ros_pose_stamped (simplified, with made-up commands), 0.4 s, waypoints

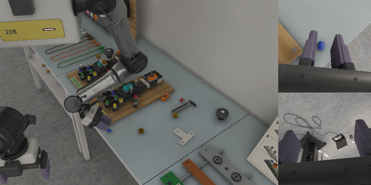R 518 13 336, 0 0 -100, 0 100 0, 94. L 120 208 49, 26 78 -57, 95 -32 0, 26. Base. Camera 936 260 958, -74 8 -67, 12 99 -1
right_pose: {position: {x: 0.5177, y: 0.0127, z: 0.3358}, orientation: {x: 0.000, y: -1.000, z: 0.000, w: 0.000}}
right_gripper: {position: 0.0940}
left_pose: {position: {x: 0.1200, y: 0.2081, z: 0.0491}, orientation: {x: -0.720, y: -0.518, z: -0.374, w: 0.270}}
left_gripper: {position: 0.0265}
base: {forward: 0.0000, left: 0.0000, turn_left: 0.000}

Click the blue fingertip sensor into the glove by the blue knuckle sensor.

right_pose: {position: {x: 0.5176, y: 0.0130, z: 0.3357}, orientation: {x: 0.000, y: -1.000, z: 0.000, w: 0.000}}
left_pose: {position: {x: 0.1185, y: 0.2102, z: 0.0235}, orientation: {x: -0.715, y: -0.524, z: -0.374, w: 0.273}}
base: {forward: 0.0001, left: 0.0001, turn_left: 0.000}
